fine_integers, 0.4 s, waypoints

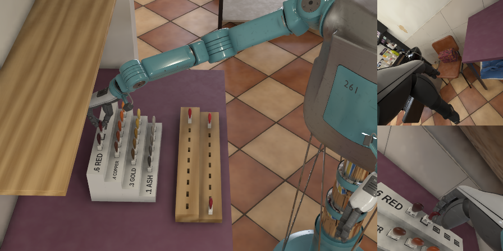R 553 -612 187, 3 -7 -100, 63 -77 8, 5, tips 15 36 124, 24 56 125, 7 57 125. L 373 169 269, 0 0 -100, -100 0 0, 96, tips 15 12 123, 21 -106 124, 4 -106 125. Base. Camera 1169 433 1247, -51 -54 -67, -72 69 0
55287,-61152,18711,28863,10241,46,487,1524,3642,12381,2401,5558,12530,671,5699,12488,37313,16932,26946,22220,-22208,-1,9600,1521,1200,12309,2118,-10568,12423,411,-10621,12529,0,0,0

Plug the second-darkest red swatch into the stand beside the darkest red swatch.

55288,-61153,18212,28855,10246,51,0,1788,5351,11774,2187,4649,12205,553,4983,12176,37319,16939,26946,22220,-22207,1,9600,1521,1200,12309,2118,-10568,12423,411,-10621,12529,-8,-3,0
